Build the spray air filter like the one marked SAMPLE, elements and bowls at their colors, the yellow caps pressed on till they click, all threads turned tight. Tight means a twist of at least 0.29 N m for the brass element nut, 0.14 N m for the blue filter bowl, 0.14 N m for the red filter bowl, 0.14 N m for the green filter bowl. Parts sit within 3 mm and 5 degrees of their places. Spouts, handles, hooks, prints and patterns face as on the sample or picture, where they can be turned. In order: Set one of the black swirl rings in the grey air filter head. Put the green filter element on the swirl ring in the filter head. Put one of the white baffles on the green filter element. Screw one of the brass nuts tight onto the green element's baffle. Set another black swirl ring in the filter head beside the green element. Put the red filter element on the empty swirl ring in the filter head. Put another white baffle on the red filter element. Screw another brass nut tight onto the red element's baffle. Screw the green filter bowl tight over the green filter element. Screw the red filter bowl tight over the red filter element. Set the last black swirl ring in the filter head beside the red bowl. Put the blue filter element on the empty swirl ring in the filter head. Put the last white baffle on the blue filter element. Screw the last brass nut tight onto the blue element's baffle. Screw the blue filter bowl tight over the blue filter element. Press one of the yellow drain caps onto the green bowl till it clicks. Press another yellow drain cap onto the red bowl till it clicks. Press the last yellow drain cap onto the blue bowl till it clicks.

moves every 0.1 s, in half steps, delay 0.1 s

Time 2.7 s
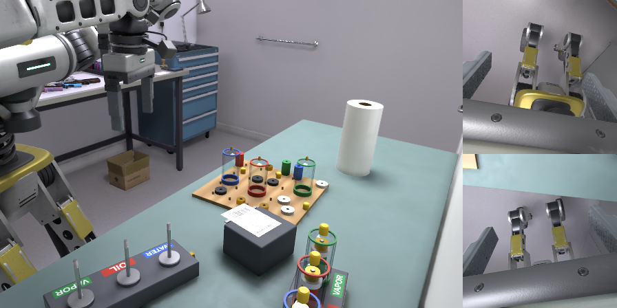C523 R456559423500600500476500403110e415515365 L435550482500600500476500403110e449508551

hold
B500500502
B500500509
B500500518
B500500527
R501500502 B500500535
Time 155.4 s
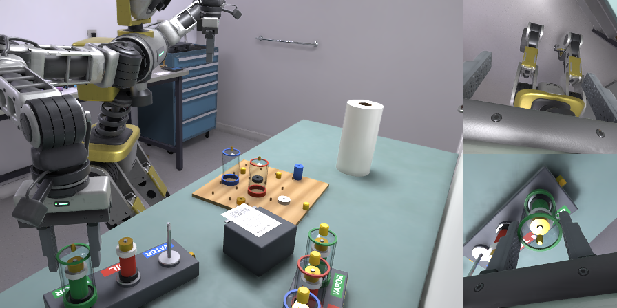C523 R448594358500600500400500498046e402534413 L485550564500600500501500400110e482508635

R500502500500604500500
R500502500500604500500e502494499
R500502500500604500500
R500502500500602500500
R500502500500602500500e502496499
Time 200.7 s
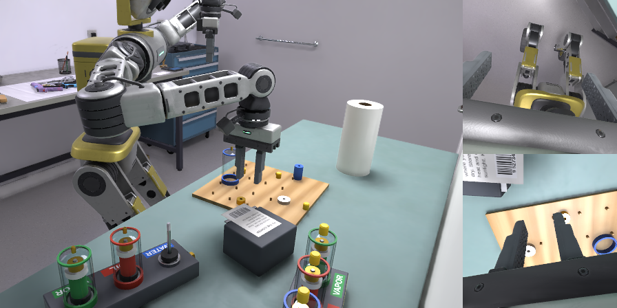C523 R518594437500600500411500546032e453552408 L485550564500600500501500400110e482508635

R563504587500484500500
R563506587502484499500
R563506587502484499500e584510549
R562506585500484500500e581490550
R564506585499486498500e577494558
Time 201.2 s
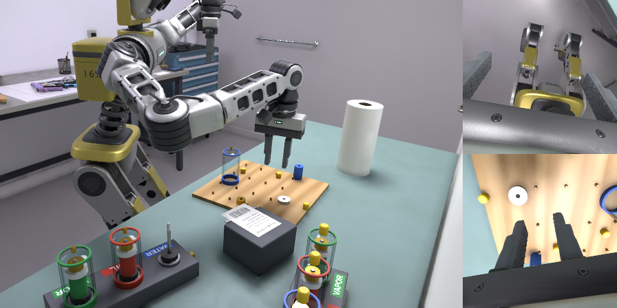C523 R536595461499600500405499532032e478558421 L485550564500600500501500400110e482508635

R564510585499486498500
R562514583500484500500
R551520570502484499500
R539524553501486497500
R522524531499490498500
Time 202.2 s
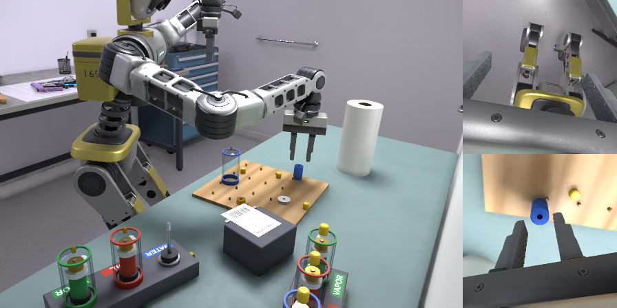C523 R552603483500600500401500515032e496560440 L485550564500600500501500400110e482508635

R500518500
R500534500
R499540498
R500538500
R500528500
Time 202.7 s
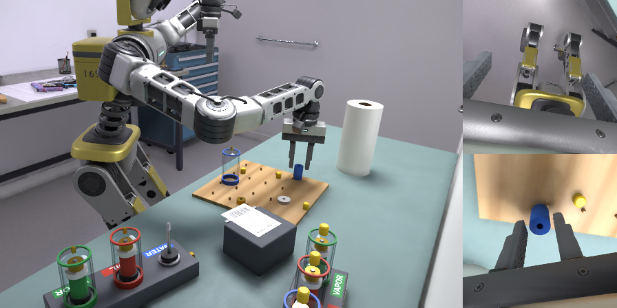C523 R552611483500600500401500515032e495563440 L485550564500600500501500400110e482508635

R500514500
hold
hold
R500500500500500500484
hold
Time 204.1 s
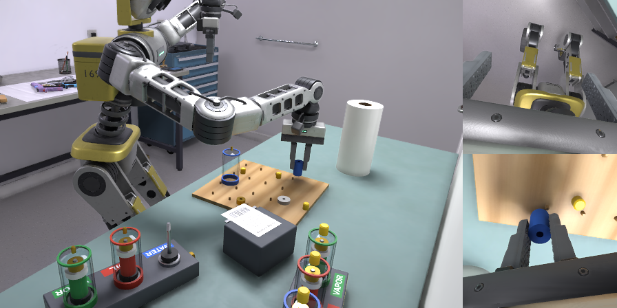C523 R551605481500600500401500513023e493561436 L485550564500600500501500400110e482508635

R446452429502494499500
R442464422501494502500
R439476418501494502500
R439482418501494502500
R438486417501494502500
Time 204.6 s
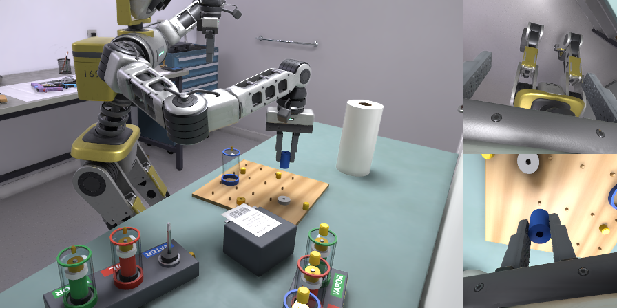C523 R535595460501600500400501508023e475556418 L485550564500600500501500400110e482508635

R438486417500494500500
R438486417498494501500
R438486417498494501500
R438486417501496502500
R438486417501496502500
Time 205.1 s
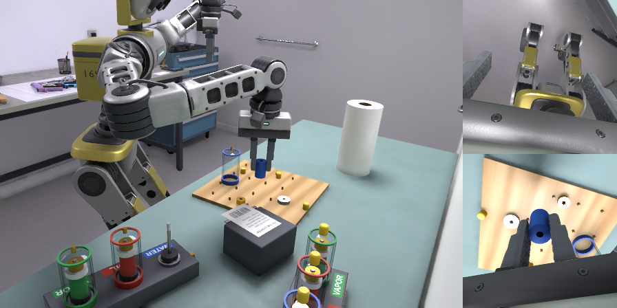C523 R518591437501600500400501502023e451547407 L485550564500600500501500400110e482508635

R438486417500494500500
R438486417500494500500
R438486417500494500500
R438486417500494500500
R438486417499494503500e432472509
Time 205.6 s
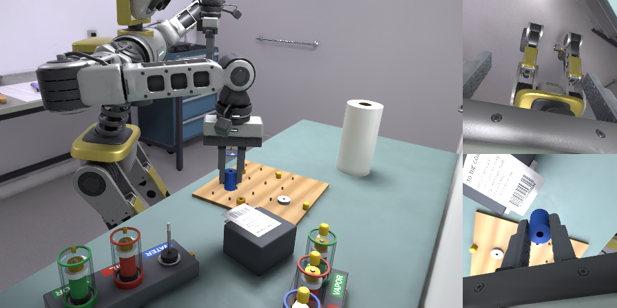C523 R501587414501600500400501497023e427536405 L485550564500600500501500400110e482508635

R438488417499494503500
R440488416500494500500
R440488416
R446492429500496500500
R457498442498494501500
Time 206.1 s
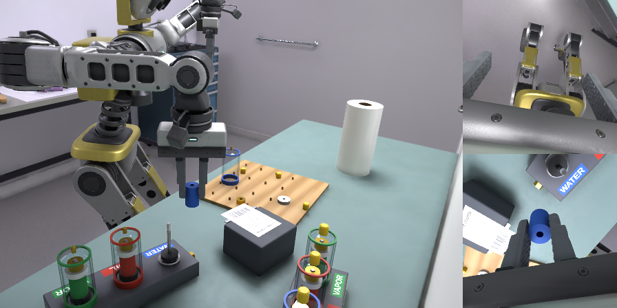C523 R484584391500600501400500492023e413530409 L485550564500600500501500400110e482508635

R474502462498494501500
R485504479
R493504492
R497504497
hold
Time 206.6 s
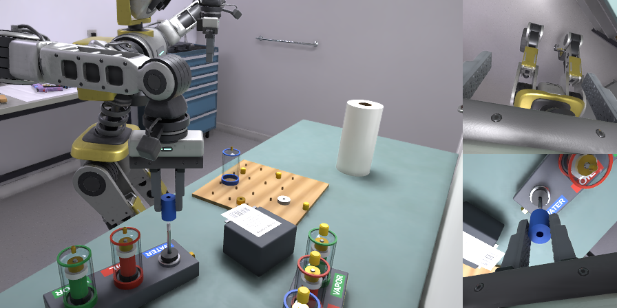C523 R478584383500600500401500489023e411529410 L485550564500600500501500400110e482508635

hold
hold
R500502500
R500506500
R500510500
R500512500
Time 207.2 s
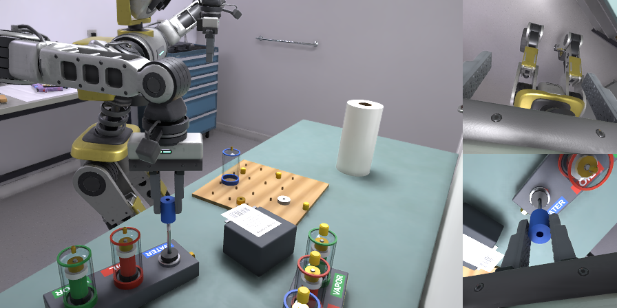C523 R478586383500600500401500489023e411529410 L485550564500600500501500400110e482508635

R500512500
R500512500
R500508500
hold
hold
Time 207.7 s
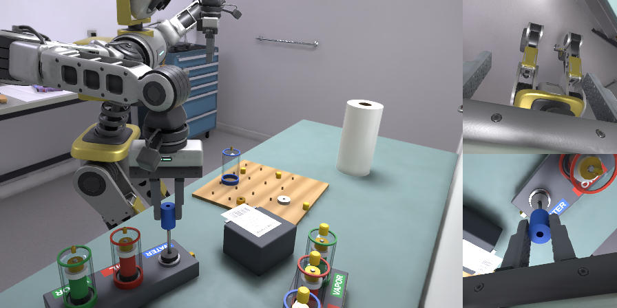C523 R478588383500600500401500489023e411529410 L485550564500600500501500400110e482508635

R500524500
R500548500
R502558499e505512496
R500558500
R500538500
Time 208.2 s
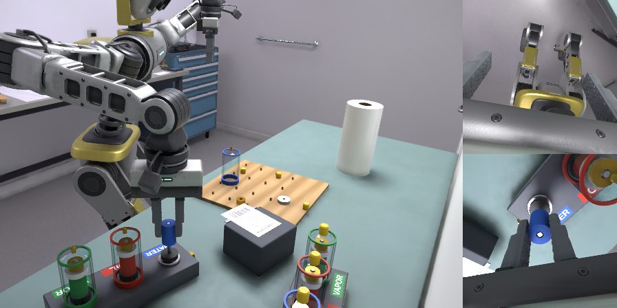C523 R478600383500600500401500489023e412531409 L485550564500600500501500400110e482508635

R500520500
R500510500
hold
hold
R500500500500500500510
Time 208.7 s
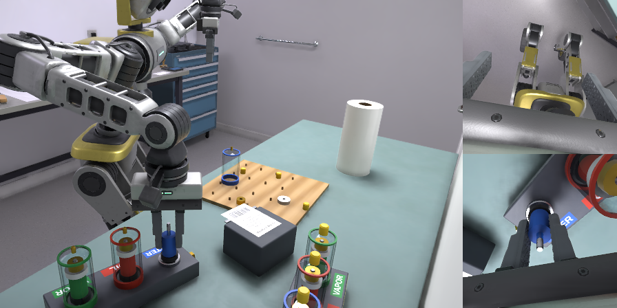C523 R478603383500600500401500489023e413531409 L485550564500600500501500400110e482508635

hold
hold
hold
R500496500
R500474500500498500500
R503448503500494500500
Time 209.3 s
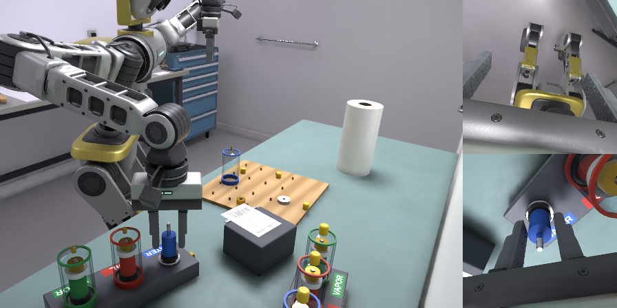C523 R478602383500600500401500489033e412531409 L485550564500600500501500400110e482508635

R510424513500492500500
R523414526500492500500
R541432546500492500500
R560460565501492502500
R569490575501490502500e555528483
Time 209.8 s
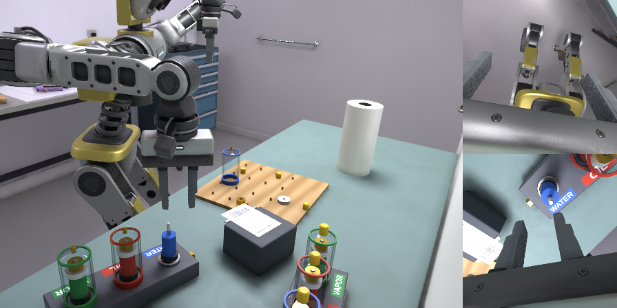C523 R485583391500600500402500481033e417531408 L485550564500600500501500400110e482508635

R571512579502490499506
R571524579502492499500
R570532577500492500500
R569536575500490500500
R567534575500490500500
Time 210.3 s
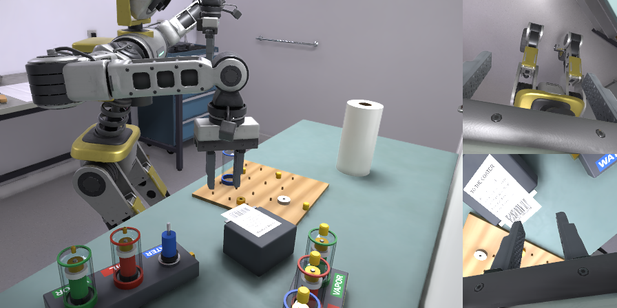C523 R505588412500600500404500473039e436541405 L485550564500600500501500400110e482508635

R568534577499490498500
R570534577499492498500
R569534575502492499500
R567536575502490499500e584532528
R567538575500490500500e580530534
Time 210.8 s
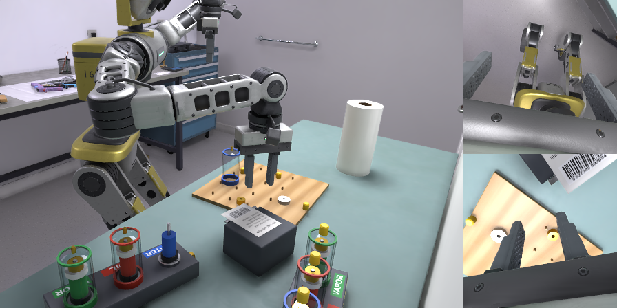C523 R524597433500600500407500464039e459552409 L485550564500600500501500400110e482508635

R564538572499492498500e578536541
R552542559500492500500e559530536
R538540541500490500500e540520527
R521530521e519512515
R506524506499496498500e501510504
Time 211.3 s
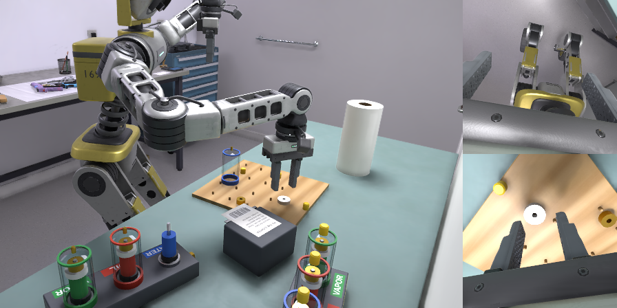C523 R538608449499600500410499456039e474559418 L485550564500600500501500400110e482508635

hold
hold
R499500498
hold
R500500500
hold
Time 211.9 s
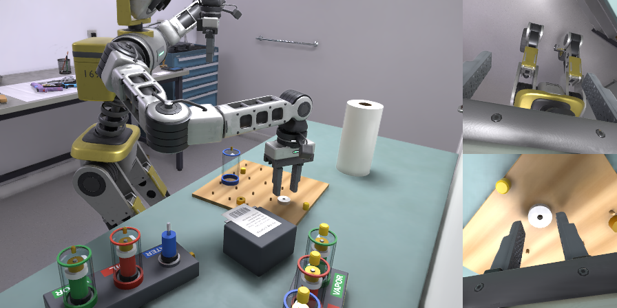C523 R538610449500600500411500455039e474560418 L485550564500600500501500400110e482508635

R500506500
R500516500
R500522500
R500524500
R500520500
R500514500
